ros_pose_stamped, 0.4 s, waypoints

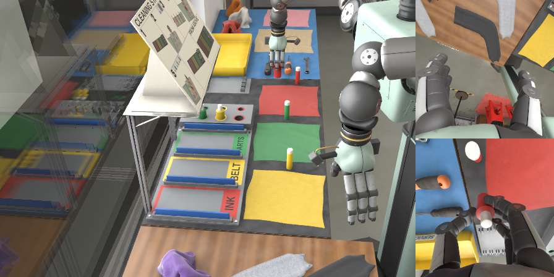R 196 -733 102, 0 1 -100, 33 94 1, 29, tips 0 -24 144, 23 7 146, 0 23 147, -23 5 145. L 379 410 376, 0 0 -100, 0 -100 0, 126, tips 0 76 145, 23 -74 147, 0 -74 147, -23 -74 147. Base. Camera 765 1136 1097, -10 -81 -58, -98 17 -7
right_pose: {position: {x: 0.1965, y: -0.7334, z: 0.1019}, orientation: {x: -0.168, y: -0.986, z: -0.003, w: 0.000}}
right_gripper: {position: 0.0293}
right_thumb: {thumb_x: 0.0000, thumb_y: -0.0236, thumb_z: 0.1444}
right_index: {index_x: 0.0230, index_y: 0.0069, index_z: 0.1460}
right_middle: {middle_x: 0.0000, middle_y: 0.0234, middle_z: 0.1466}
right_ring: {ring_x: -0.0230, ring_y: 0.0052, ring_z: 0.1454}
left_pose: {position: {x: 0.3793, y: 0.4104, z: 0.3761}, orientation: {x: -1.000, y: 0.000, z: 0.001, w: 0.000}}
left_gripper: {position: 0.1261}
left_thumb: {thumb_x: 0.0000, thumb_y: 0.0757, thumb_z: 0.1449}
left_index: {index_x: 0.0230, index_y: -0.0741, index_z: 0.1465}
left_middle: {middle_x: 0.0000, middle_y: -0.0741, middle_z: 0.1465}
left_ring: {ring_x: -0.0230, ring_y: -0.0741, ring_z: 0.1465}
base: {forward: 0.0000, left: 0.0000, turn_left: 0.000}

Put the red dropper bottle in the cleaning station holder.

right_pose: {position: {x: 0.2533, y: -0.6802, z: 0.1172}, orientation: {x: -0.168, y: -0.986, z: -0.004, w: 0.001}}
right_gripper: {position: 0.0144}
right_thumb: {thumb_x: 0.0000, thumb_y: -0.0146, thumb_z: 0.1414}
right_index: {index_x: 0.0230, index_y: 0.0019, index_z: 0.1440}
right_middle: {middle_x: 0.0000, middle_y: 0.0154, middle_z: 0.1446}
right_ring: {ring_x: -0.0230, ring_y: 0.0022, ring_z: 0.1444}
left_pose: {position: {x: 0.3796, y: 0.4102, z: 0.3761}, orientation: {x: -1.000, y: 0.000, z: 0.001, w: 0.000}}
